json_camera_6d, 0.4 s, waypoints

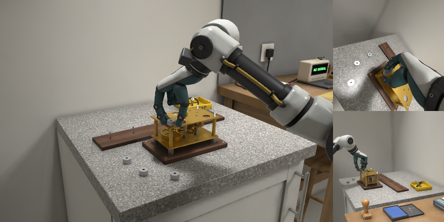R 13 21 718, 0 95 33, -83 -18 53, 22, tips 15 28 125, 24 65 126, 6 66 125, -10 40 62, -22 40 56. Base. Camera 1227, 0 -95 -32
{"arm": {"position": [0.013, 0.021, 0.718], "rotation": [-0.557, 0.273, -0.784, -0.831, -0.179, 0.527], "gripper": 0.022, "thumb": [0.015, 0.028, 0.125], "index": [0.024, 0.065, 0.126], "middle": [0.006, 0.066, 0.125], "ring": [-0.010, 0.040, 0.062], "little": [-0.022, 0.040, 0.056]}, "base": [0.000, 0.000, 0.000]}

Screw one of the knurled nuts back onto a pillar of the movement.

{"arm": {"position": [0.013, 0.020, 0.718], "rotation": [0.313, 0.309, -0.898, -0.950, 0.100, -0.296], "gripper": 0.022, "thumb": [0.015, 0.028, 0.125], "index": [0.023, 0.065, 0.126], "middle": [0.006, 0.066, 0.125], "ring": [-0.010, 0.040, 0.064], "little": [-0.021, 0.039, 0.059]}, "base": [0.000, 0.000, 0.000]}
